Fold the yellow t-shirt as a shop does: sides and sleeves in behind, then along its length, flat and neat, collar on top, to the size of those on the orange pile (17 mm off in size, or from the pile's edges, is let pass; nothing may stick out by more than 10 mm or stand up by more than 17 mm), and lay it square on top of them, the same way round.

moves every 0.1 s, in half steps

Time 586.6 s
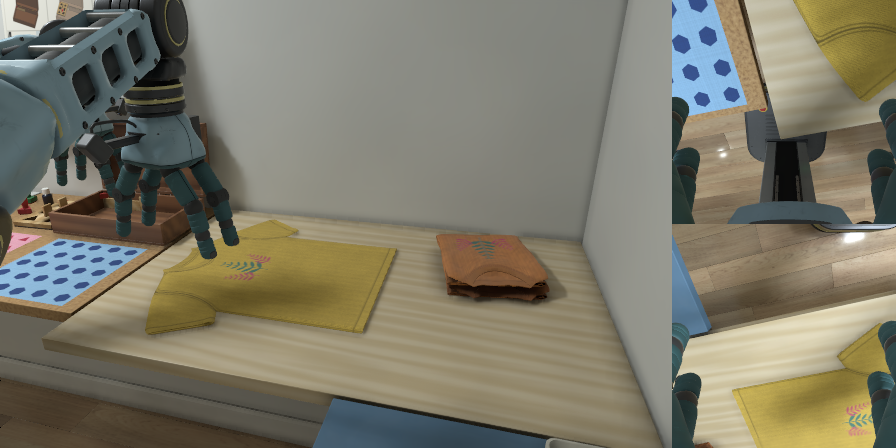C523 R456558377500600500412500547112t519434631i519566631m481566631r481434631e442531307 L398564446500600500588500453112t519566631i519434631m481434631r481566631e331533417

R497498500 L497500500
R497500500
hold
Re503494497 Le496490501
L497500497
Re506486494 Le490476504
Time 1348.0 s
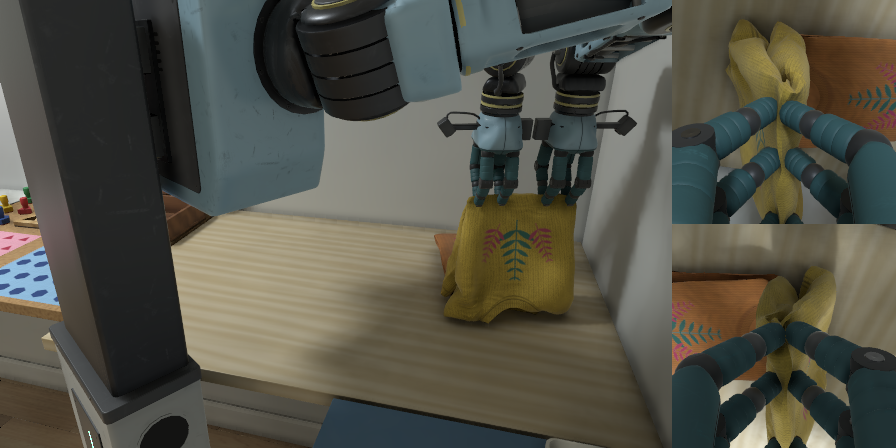C523 R589569437500600508498508400000t518494631i519509632m481508633r481492631e575494360 L562569438500600508502492600000t518504630i519490632m481491632r481507631e493510466

R498498547504500499500 L497498545506500500500
R497498551506500500500 L497500551506500500500
R497500551506500500500 L497500551506500500500
R498502549507500499500 L497502551506500500500
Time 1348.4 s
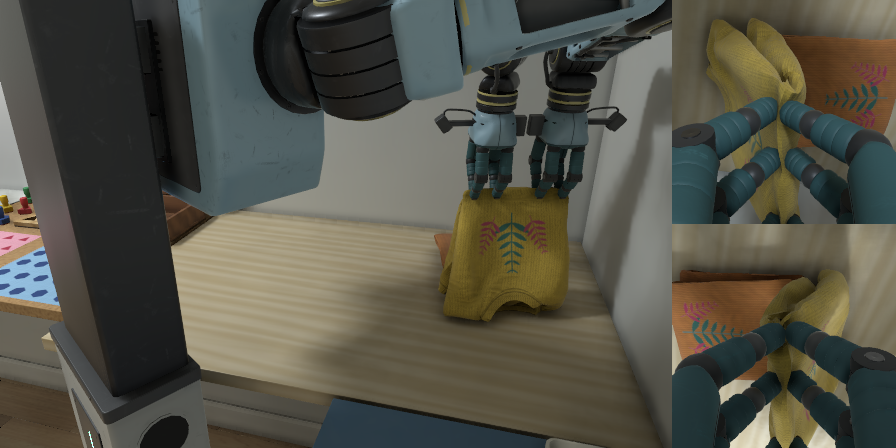C523 R589569445500599510498510401000t518494631i519509632m481508633r481492631e574494367 L562569445500599511502489599000t518504630i519490632m481491632r481507631e491510470

R498502549507500499500 L495502549506500500500
R497504545 L497504545506500500500
R497506540504500499500 L495506541504500499500
R497506534504500499500 L495506535504500499500
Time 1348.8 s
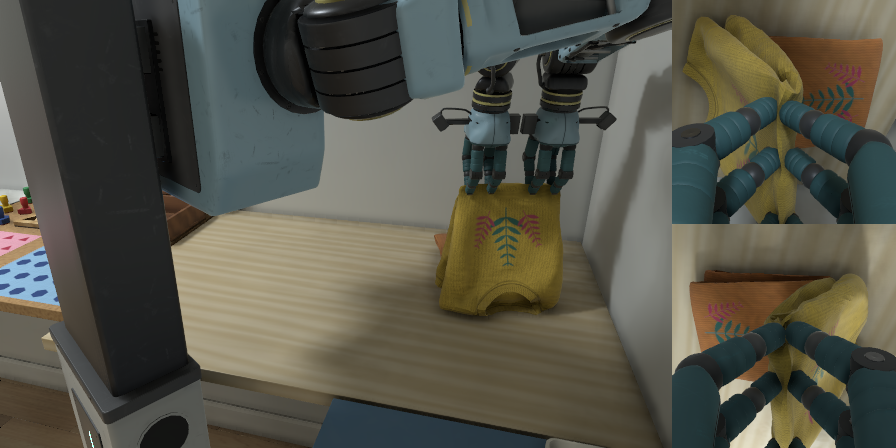C523 R590570454500599514498514401000t518494631i519509632m481508633r481492631e574496374 L563570454500599514502486599000t518504630i519490632m481491632r481507631e490510472

R495504530 L495506530
R497504525 L497504525503500500500
R497504520503500500500 L497504520
R498502513 L496502513
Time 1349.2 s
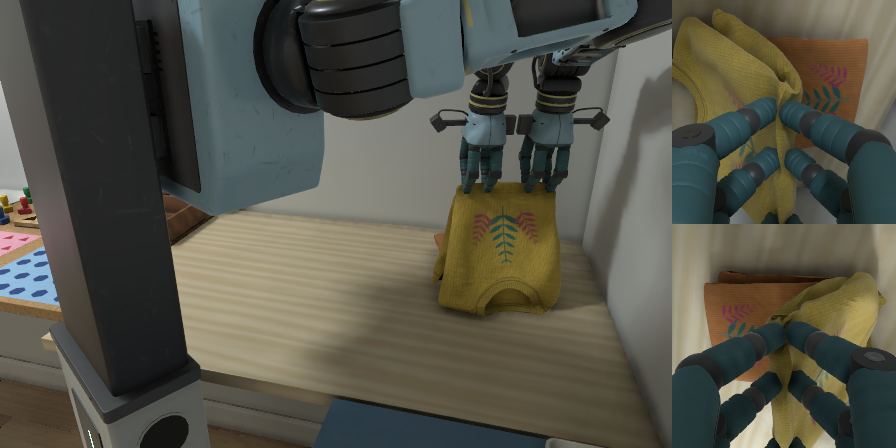C523 R590571459500599515498515401000t518494631i519509632m481508633r481492631e573497378 L563571459500599516502484599000t518504630i519490632m481491632r481507631e490510474

R497500506
hold
L497498500
hold
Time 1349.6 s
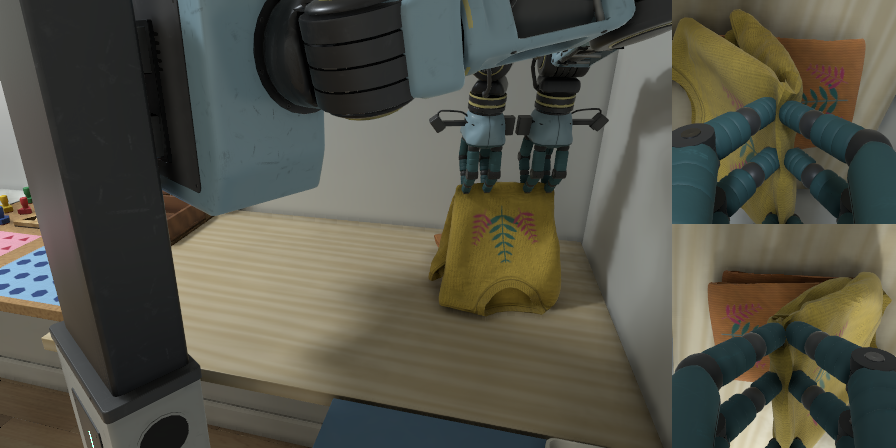C523 R590571460500599516499516401000t518494631i519509632m481508633r481492631e573498378 L563571460500599516502484599000t518504630i519490632m481491632r481507631e489510474

hold
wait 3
R496492496 L496492496
R496486490 L494486491
R496480487497502500500 L496482487499500499500
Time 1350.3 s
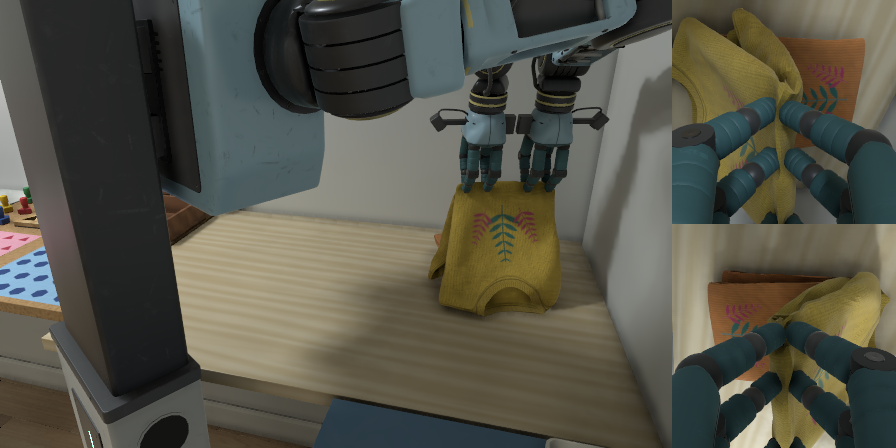C523 R590570459500599516499516401000t518494631i519509632m481508633r481492631e573497377 L563570460500599516502484599000t518504630i519490633m481491632r481507631e490510474

R496480487 L496480487
R496478487 L496478487497500500500
R497478486497500500500 L496476487
R497476483 L496476484497500500500
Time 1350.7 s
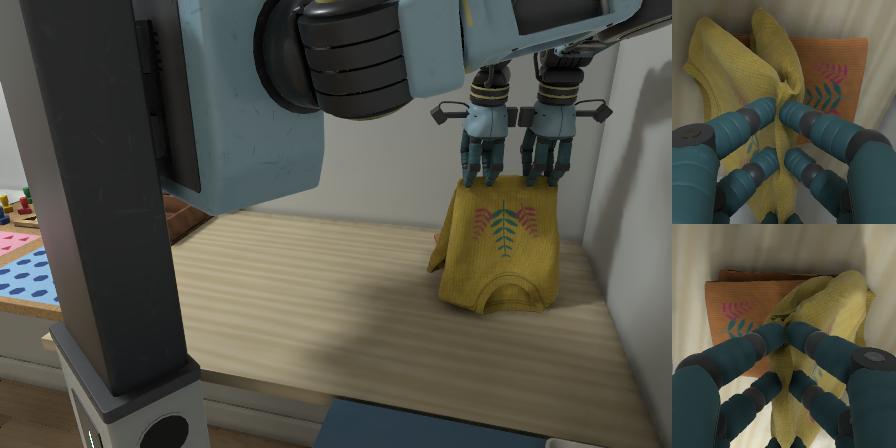C523 R590567457500599514498514401000t518494631i519509632m481508633r481492631e573495375 L563567457500599515502485599000t518504630i519490633m481491632r481507631e490508474

R496474482 L496474482497500500500
R495472480497500500500 L495474480497500500500
R493470479 L493472479497500500500
R493468476496500501500e497480486 L493468476497500500500
